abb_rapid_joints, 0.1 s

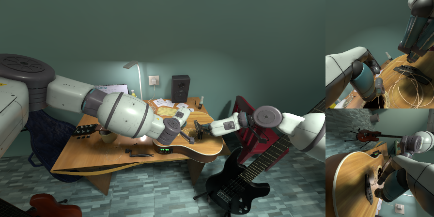R joints 50 79 -36 123 106 -35 -100, 617 -281 152, 69 17 -70, -25 97 0, 4, tips 21 41 153, 24 76 155, 9 55 93. L joints 122 17 -122 114 1 -60 112, 696 -183 129, 43 -26 -87, -75 44 -50, 4, tips 24 -41 133, 27 -76 135, 9 -55 92. Torso joints 424. Base. Head -6 40. Camera 226 -9 636, 76 -8 -64, -10 -99 0
T_ROB_R: MoveAbsJ [49.8,78.7,-35.7,122.6,106.4,-34.9,-99.8], vmax, fine, tool0;
T_ROB_R: g_MoveTo 4.3;
T_ROB_R: Set_thumb [21.4,40.6,153.0];
T_ROB_R: Set_index [23.6,75.9,155.2];
T_ROB_R: Set_middle [8.6,54.8,92.8];
T_ROB_L: MoveAbsJ [122.1,17.3,-121.9,113.6,1.2,-60.0,112.2], vmax, fine, tool0;
T_ROB_L: g_MoveTo 4.1;
T_ROB_L: Set_thumb [23.9,-40.9,133.3];
T_ROB_L: Set_index [26.6,-75.9,135.1];
T_ROB_L: Set_middle [8.7,-54.8,92.5];
Set_torso [424.0];
Set_base [0.0,0.0,0.0];
Set_head [-5.7,40.1];

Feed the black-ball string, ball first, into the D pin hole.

T_ROB_R: MoveAbsJ [49.7,79.0,-35.7,122.8,106.5,-34.8,-99.8], vmax, fine, tool0;
T_ROB_R: g_MoveTo 4.2;
T_ROB_R: Set_thumb [21.4,40.0,153.1];
T_ROB_R: Set_index [23.3,76.5,154.7];
T_ROB_R: Set_middle [8.6,55.2,92.4];
T_ROB_L: MoveAbsJ [124.0,18.3,-121.4,116.4,3.6,-61.0,111.0], vmax, fine, tool0;
T_ROB_L: g_MoveTo 3.7;
T_ROB_L: Set_thumb [23.9,-41.6,133.8];
T_ROB_L: Set_index [26.3,-75.8,135.3];
T_ROB_L: Set_middle [8.7,-54.9,92.5];
Set_base [-0.1,0.0,0.0];
Set_head [-5.8,40.1];
